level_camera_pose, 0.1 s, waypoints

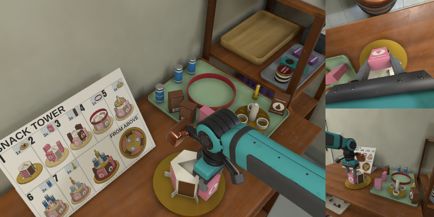R 126 809 451, 1 100 0, -70 0 -71, 53. Camera 918, -1 75 66, 100 1 0
R532702363501600500430500429053

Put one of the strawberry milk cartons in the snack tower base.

R531708363501600500431500428047
